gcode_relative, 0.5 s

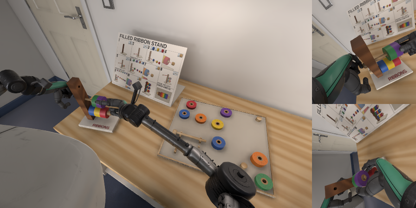R 578 179 142, 4 100 2, 71 -2 -70, 57, tips 15 10 125, 24 83 125, 6 83 125, -10 40 64, -22 39 58. L 560 318 137, -1 -18 -98, -100 5 0, 19, tips 17 -23 106, 17 -71 107, 7 -44 74, -10 -40 66, -21 -39 59. Base. Camera 178 -152 601, 67 17 -72, 20 -98 -4

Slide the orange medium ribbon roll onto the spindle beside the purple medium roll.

T1 G91 G1 X-1.1 Y-30.6 Z0.7 A-0.3 B0.0 C0.2 S58.0
T1 M100 (ring) 0.1 -0.4 1.3
T1 M100 (little) 0.2 -0.1 1.0
T2 G91 G1 X0.0 Y0.0 Z0.0 A0.0 B0.0 C0.0 S18.6
T2 M100 (index) -0.1 1.0 0.3
